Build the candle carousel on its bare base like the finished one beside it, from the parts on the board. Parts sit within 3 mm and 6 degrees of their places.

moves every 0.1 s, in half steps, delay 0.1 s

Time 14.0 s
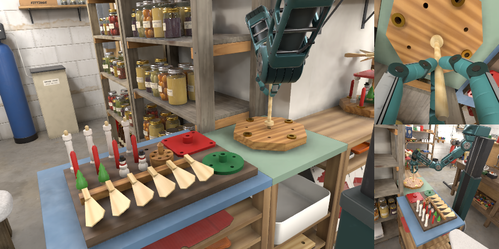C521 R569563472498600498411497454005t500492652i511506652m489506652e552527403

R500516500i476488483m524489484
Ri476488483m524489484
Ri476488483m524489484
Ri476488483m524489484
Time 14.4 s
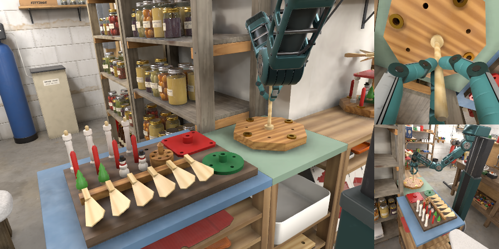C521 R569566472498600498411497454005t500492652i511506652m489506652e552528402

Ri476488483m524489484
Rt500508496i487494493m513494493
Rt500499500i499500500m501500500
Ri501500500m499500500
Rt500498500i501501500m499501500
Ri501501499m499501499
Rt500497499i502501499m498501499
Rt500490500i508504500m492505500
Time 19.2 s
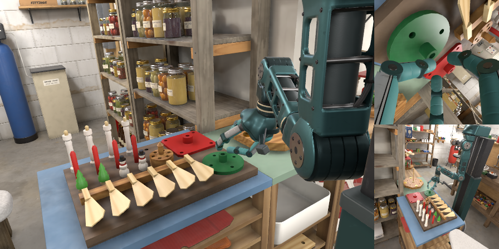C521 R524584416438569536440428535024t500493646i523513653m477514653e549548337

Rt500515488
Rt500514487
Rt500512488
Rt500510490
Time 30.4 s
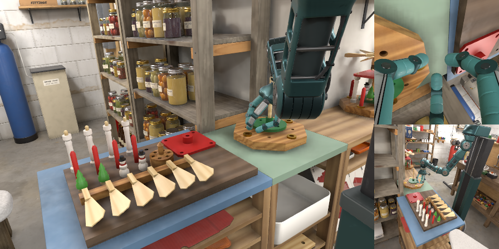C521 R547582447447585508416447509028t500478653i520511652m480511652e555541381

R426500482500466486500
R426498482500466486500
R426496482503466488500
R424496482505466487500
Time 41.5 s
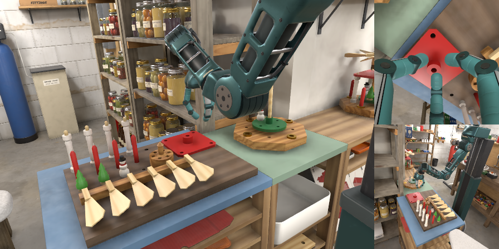C521 R507571446503600499430501429028t500477652i520511652m481511652e527539384

R411506440500488502500
R411504440500488502500
R411504440500488502500
R411504440500488502500
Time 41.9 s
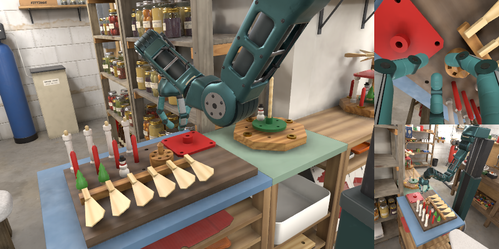C521 R488572433502600500437501423028t500477652i520511652m481511652e520539377

R409506440500488502500
R409506440500488502500
R411508440498490502500
R411508440498490502500
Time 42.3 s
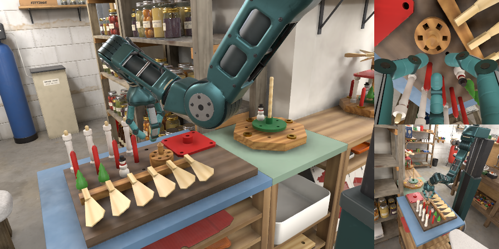C521 R468574420501600500444501417028t500477652i520511652m481511652e511537372

R411508440500488502500
R409506442500488502500
R415508445500490502500
R431512456500492502500
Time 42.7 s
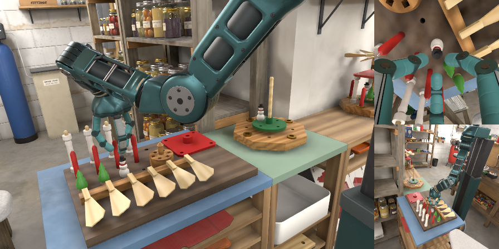C521 R449575407501600500451501413028t500477652i520511652m481511652e501532367

R452522469
R476536485498498502500
R493544495
R500544500
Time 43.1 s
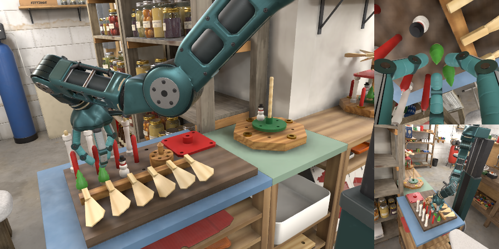C521 R440582401500600500453500412028t500477652i520511652m481511652e494528365

R500534502
R500518500
R500504500
hold
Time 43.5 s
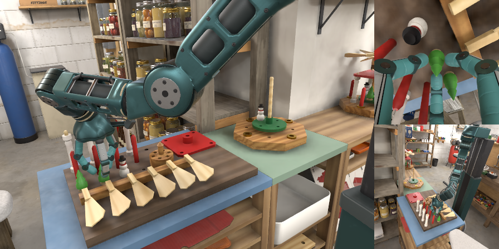C521 R440588401500600500453500412028t500477652i520511652m481511652e494528365

hold
Rt500504500i496498500m503498500
Rm504498500
Rt500504500i496498500
Rt500504500i496498500m504498500
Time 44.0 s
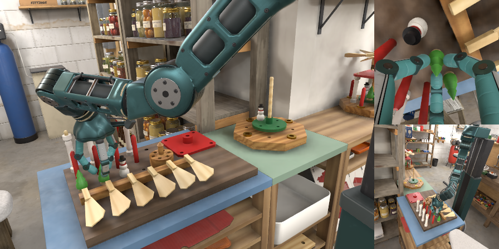C521 R440587401500600500453500412022t500481652i517510652m484509652e494528365

Rt500504500i496498500m504498500
Rt500504500i496498500m504498500
Rt500504500i496497500m504498500
Rt500500501i498499500m501500500
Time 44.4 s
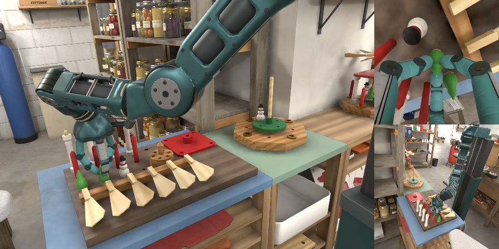C521 R440587401500600500453500412013t500485652i513508653m487507653e494528365

Rt500505498i493496496m507496496
Rt500511494i485491491m515491491
Rt500517490i479488485m521488485
Rm520488486
R502492500i481489487
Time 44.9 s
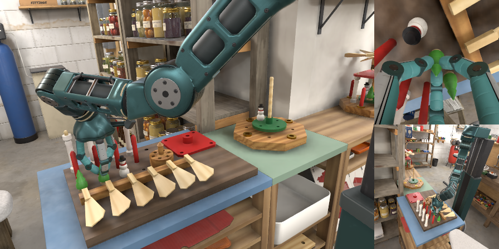C521 R440587401500600500453500412010t500486652i511506652m489506652e494528365

R502474502
R505454509
R517436524500498500500
R530430537500498502500
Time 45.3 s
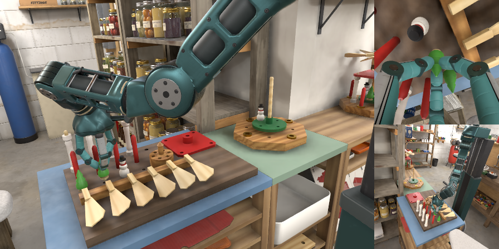C521 R440582402500600500453500412009t500487651i511506652m489506652e495528365

R541434546500498502500
R554444550500498500500
R567454555500498500500
R579468558
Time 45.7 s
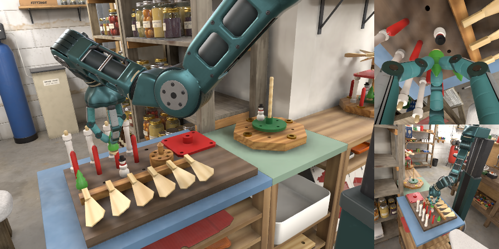C521 R449568411498600500455499411009t500487651i511506652m489506652e499530369

R589482558498498500500
R591490560
R592496562
R590500562
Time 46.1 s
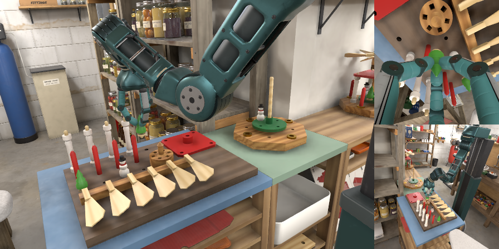C521 R467563424498600499456498410009t500487651i511506652m489506652e509535375

R588500563
R586498565
R586500567500500500500
R586500567
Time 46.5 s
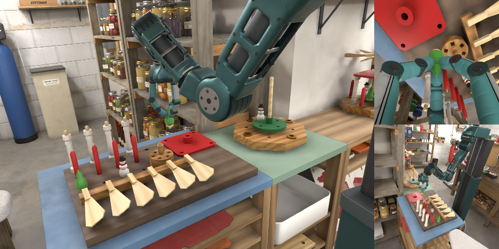C521 R486563438498600499456498410009t500487651i511506652m489506652e518537380

R586500567500500500500
R586500567
R586502567
R586502565500500500500
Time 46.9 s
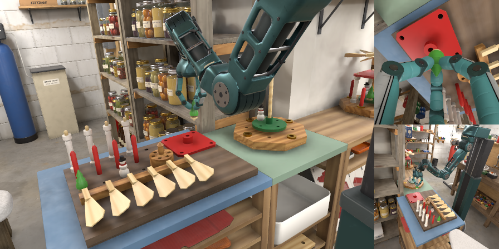C521 R505563452497600498456497410009t500487651i511506652m489506652e526537387

R588500565
R588502565500500500500
R588502565
R588502565
